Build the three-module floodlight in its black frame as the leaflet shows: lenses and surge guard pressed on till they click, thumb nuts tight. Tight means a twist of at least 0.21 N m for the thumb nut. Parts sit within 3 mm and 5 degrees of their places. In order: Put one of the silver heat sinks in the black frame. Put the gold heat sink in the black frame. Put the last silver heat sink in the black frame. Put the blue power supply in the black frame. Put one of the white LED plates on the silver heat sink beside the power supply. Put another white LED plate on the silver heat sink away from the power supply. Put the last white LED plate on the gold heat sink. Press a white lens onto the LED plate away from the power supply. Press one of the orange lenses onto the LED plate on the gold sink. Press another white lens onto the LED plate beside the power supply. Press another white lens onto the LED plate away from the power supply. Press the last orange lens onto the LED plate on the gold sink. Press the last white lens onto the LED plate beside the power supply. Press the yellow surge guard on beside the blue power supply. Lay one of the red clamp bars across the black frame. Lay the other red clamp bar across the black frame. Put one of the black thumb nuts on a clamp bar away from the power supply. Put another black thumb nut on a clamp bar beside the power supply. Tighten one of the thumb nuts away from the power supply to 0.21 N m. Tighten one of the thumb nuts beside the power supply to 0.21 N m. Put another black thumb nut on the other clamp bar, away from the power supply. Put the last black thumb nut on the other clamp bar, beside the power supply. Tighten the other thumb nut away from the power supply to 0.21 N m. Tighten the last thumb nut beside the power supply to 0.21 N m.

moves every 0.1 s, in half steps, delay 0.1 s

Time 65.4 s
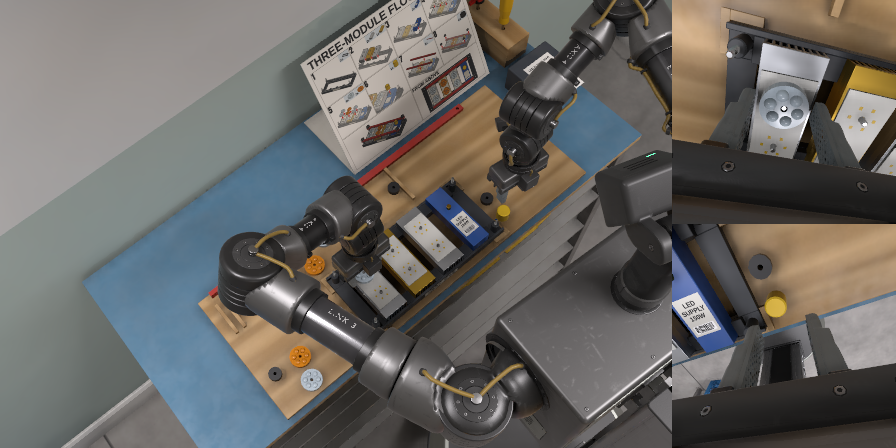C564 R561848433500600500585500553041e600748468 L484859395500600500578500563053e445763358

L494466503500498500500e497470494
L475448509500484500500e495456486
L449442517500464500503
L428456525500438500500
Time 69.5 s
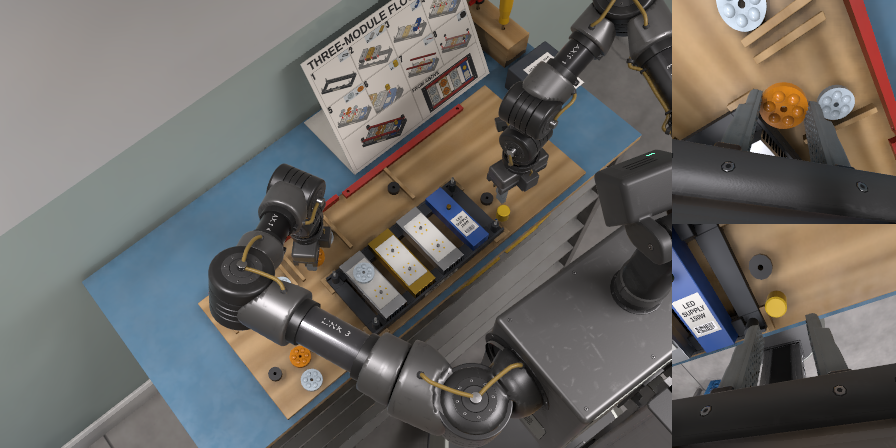C564 R561848433500600500585500553041e600748468 L459856405500600501512499599041e442763353

L597450509498552500500e530438541
L607474510498562500500e539456552
L613494509498566500500
L611506509500564498500
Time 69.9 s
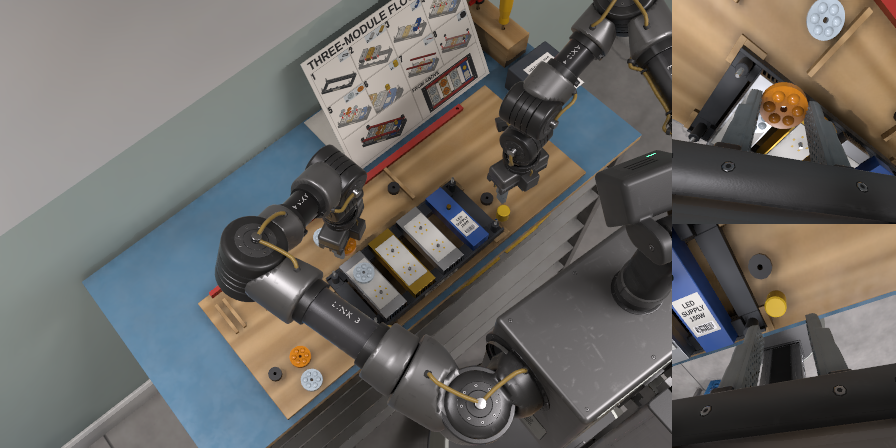C564 R561848433500600500585500553041e600748468 L478847407499600500547500588041e447752359

L599522506500556498500
L583534506500548498500
L555538505500530500500
L526534501500512500500
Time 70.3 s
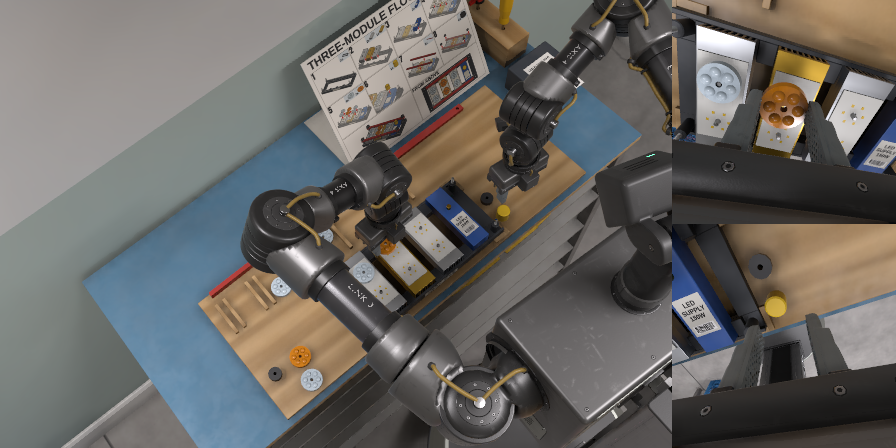C564 R561848433500600500585500553041e600748468 L497851408500600500576500564041e456753371

L508522499
hold
hold
hold
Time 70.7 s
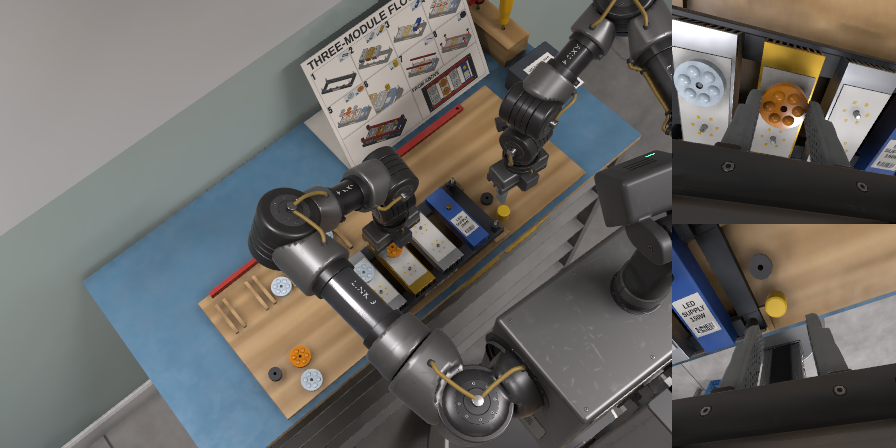C564 R561848433500600500585500553041e600748468 L499855408500600500578500563041e458757374

hold
L500506502
L500512500
L502516500
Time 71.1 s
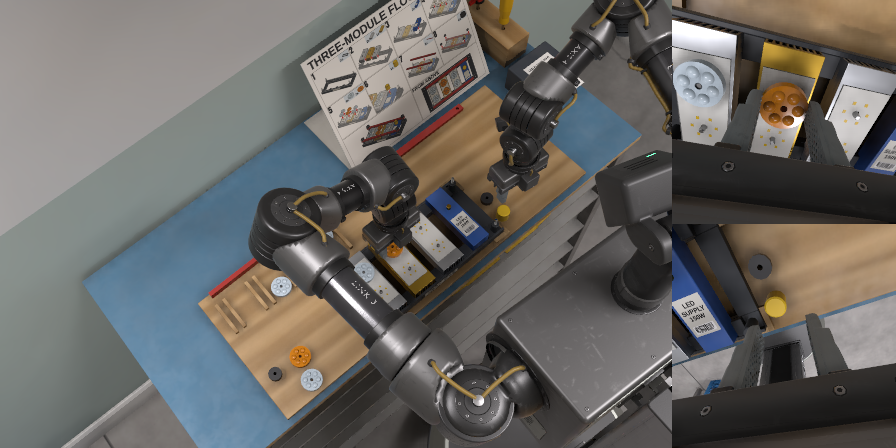C564 R561848433500600500585500553041e600748468 L499856408500600500578500563041e458757374

L500518500
L502522500
L500522500
L500518500
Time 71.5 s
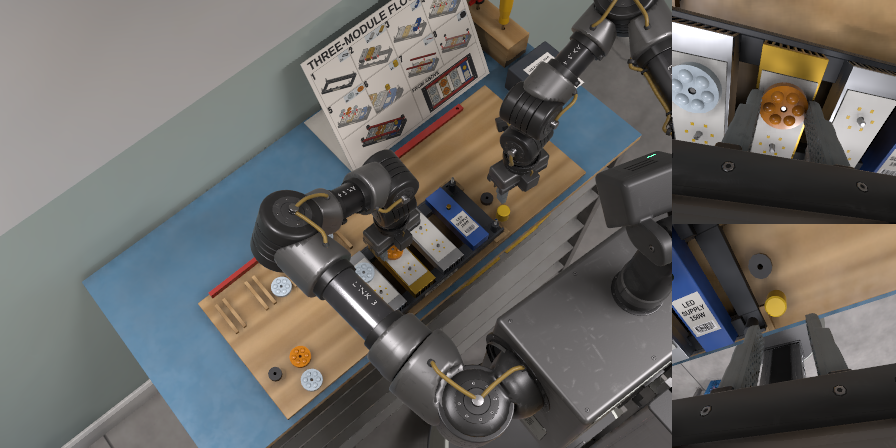C564 R562848433500600500585500553041e600748468 L499859408499600500578500563040e458760374

hold
L500510500
L500502500
L500496500
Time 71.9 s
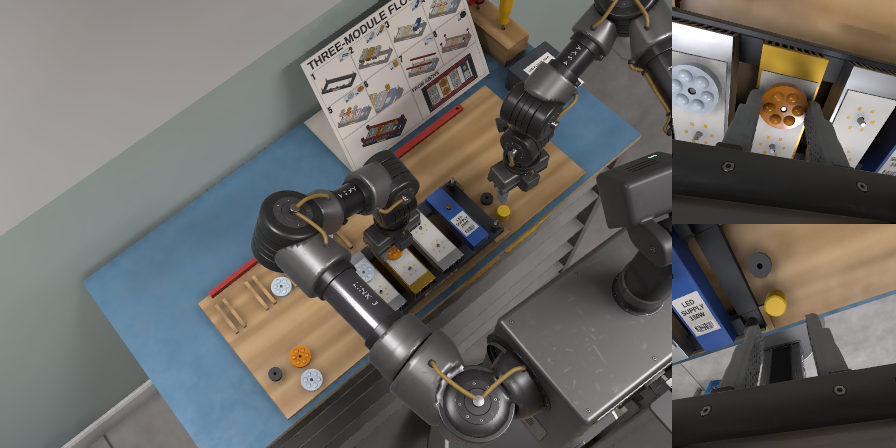C564 R562848433500600500585500553041e600748468 L499859408499600500578500563040e458760374

L500494500
L500492500
hold
hold
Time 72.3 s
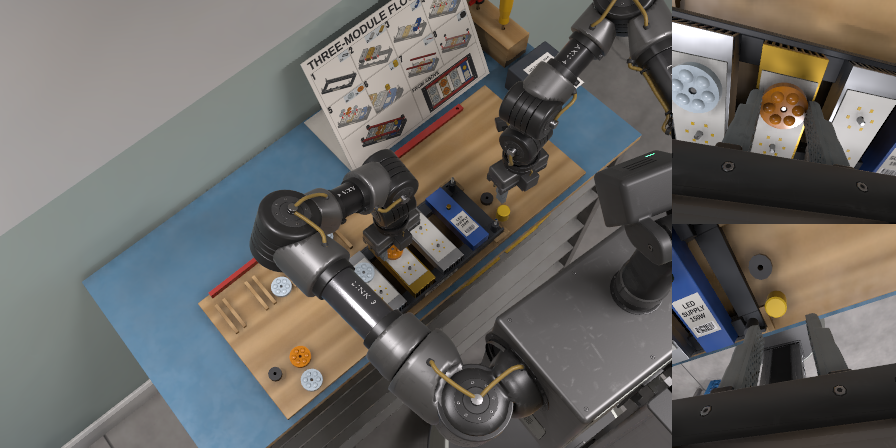C564 R561848433500600500585500553041e600748468 L499858408500600500578500563040e458760374

hold
L500502500
L500506500500500500513
hold
hold
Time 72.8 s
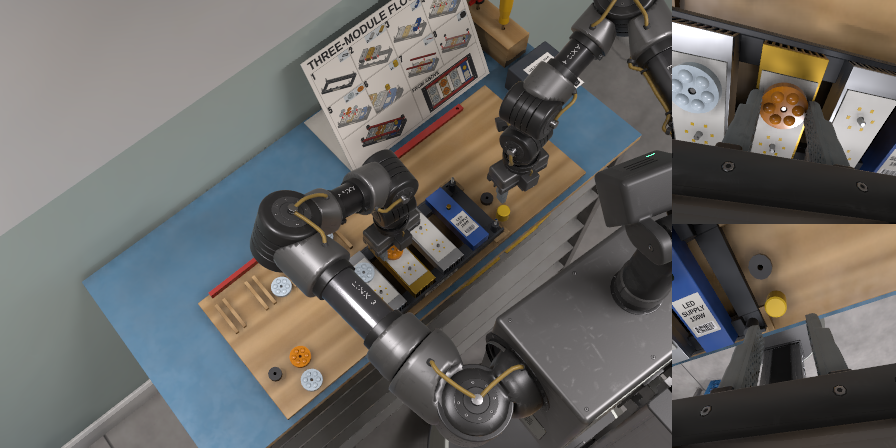C564 R561848433500600500585500553041e600748468 L499859408500600500578500563040e458760374

hold
L500498500
L498484500
L490466503500504500500e497466494
L471448511500522500500
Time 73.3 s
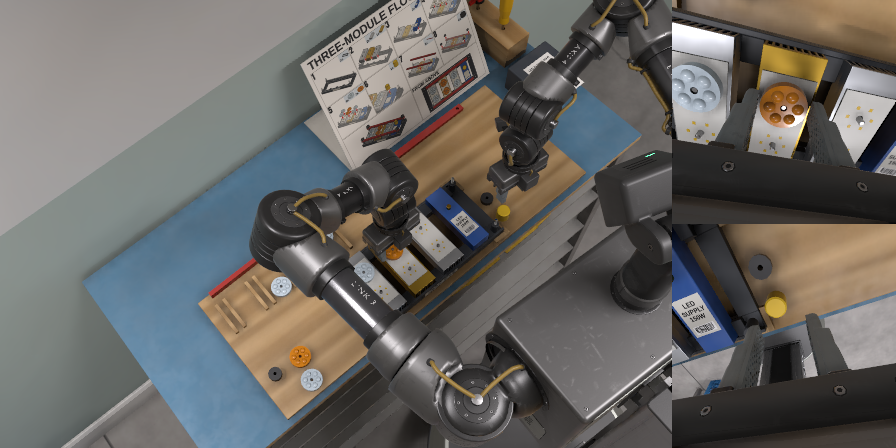C564 R561848433500600500585500553041e600748468 L499857408500600500578500563053e458759374

L448446519500548500504
L428460525498574500500
L414476529498592500500
L411492533500600500500
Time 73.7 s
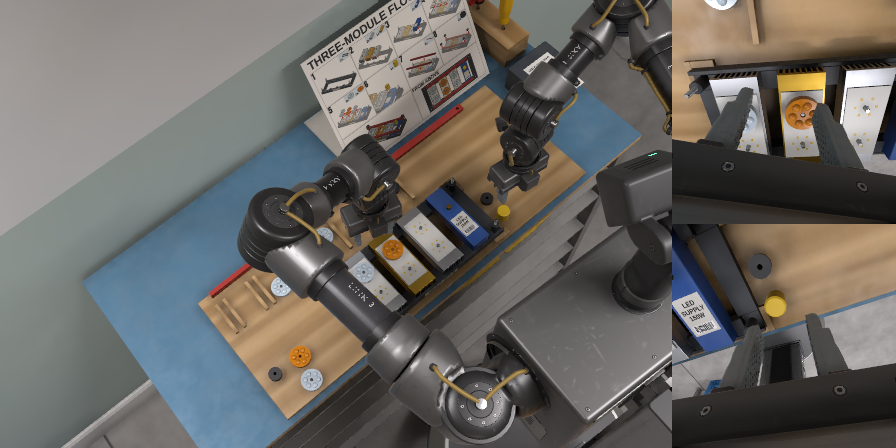C564 R561848433500600500585500553041e600748468 L488847412500600500596500529057e456750370

L409502533500602500500e497484492
L415516530500602500500
L422532528500596500500e498518502
L438552522500566500500e494546505
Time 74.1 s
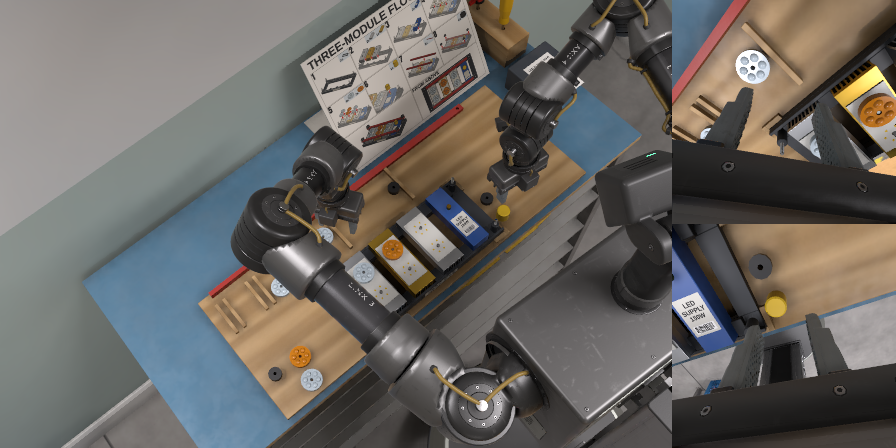C564 R561848433500600500585500553041e600748468 L472848418500600499595500468057e455747368

L455566514500530500500e490568503
L477560506
L490546501
L500524502
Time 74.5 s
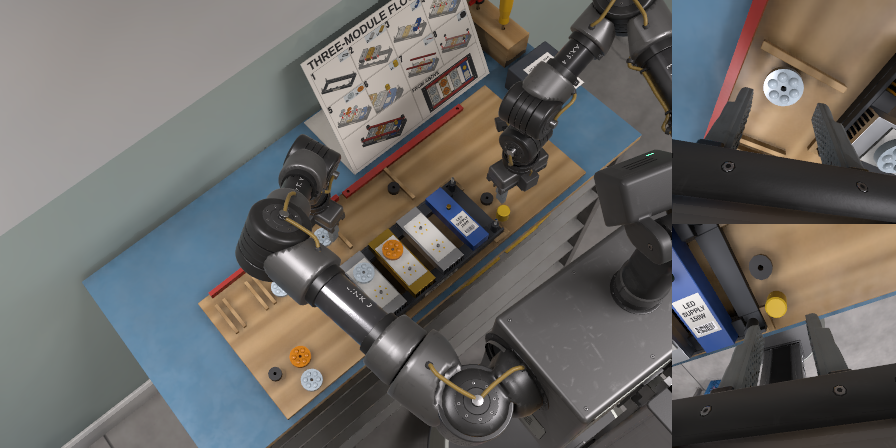C564 R561848433500600500585500553041e600748468 L462861422500600499581499441057e454758370

hold
hold
hold
hold
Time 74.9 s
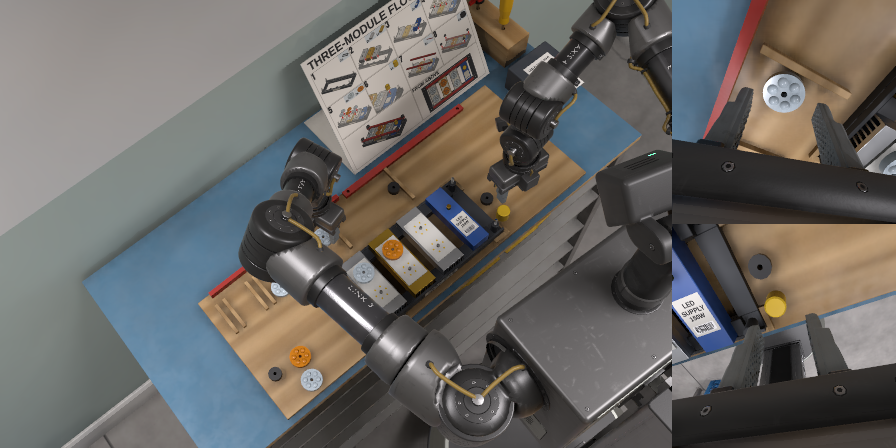C564 R561848433500600500585500553041e600748468 L462863422500600499581500442057e454760370

L500512500502502500500
L502526500
L500534498
L500530500
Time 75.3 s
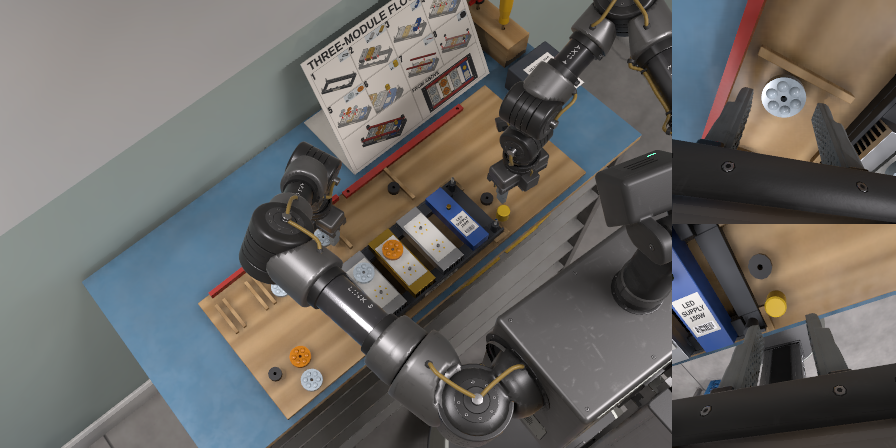C564 R561848433500600500585500553041e600748468 L462866422500600500581500441057e454762370

L500520500
L502508500500500500460
L500502500500500500460
L500502498500500500460
